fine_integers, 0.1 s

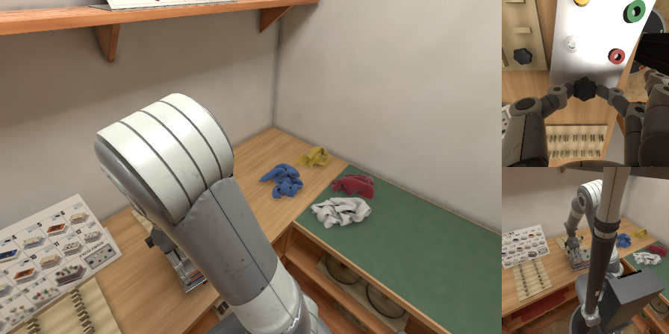R 441 111 1014, -5 -1 -100, -98 -20 5, 31, tips 0 -29 175, 30 99 175, 0 26 177, -30 99 175. Base. Head -35 41. Camera 10 109 1718, 62 -43 -66, -57 -82 0
44129,11140,101433,24052,-19619,-450,3135,0,-2906,17531,3034,9883,17520,0,2559,17737,-3034,9930,17491,0,0,0,-6044,7200

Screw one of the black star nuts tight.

44092,11086,101512,24053,-19611,-444,1689,0,-2306,17381,3034,9863,17531,0,1610,17487,-3034,9910,17502,2,1,2,-6034,7202
